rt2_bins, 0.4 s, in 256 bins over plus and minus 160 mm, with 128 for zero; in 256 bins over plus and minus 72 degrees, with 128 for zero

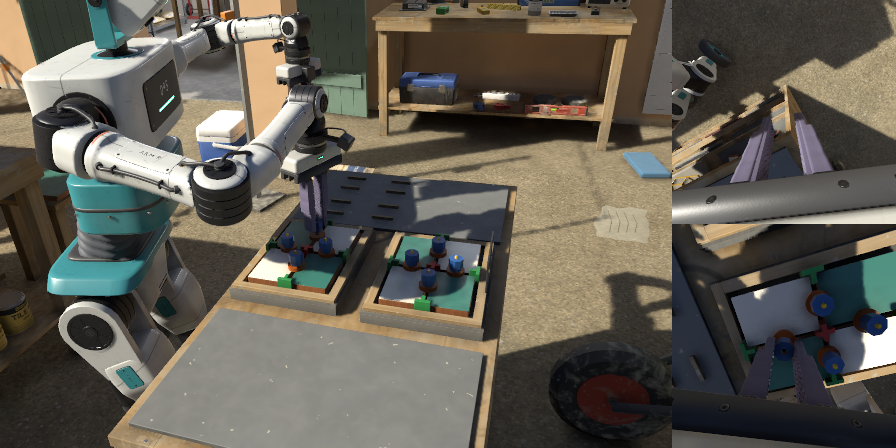R 445 -78 75, 0 1 -100, -63 -77 -1, 24. L 377 411 126, 0 0 -100, 60 80 0, 29. Camera 556 -1146 659, -6 87 -48, 100 4 -4

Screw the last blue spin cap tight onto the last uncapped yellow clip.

0 128 128 128 128 129 84 255 128 128 128 128 128 128 197
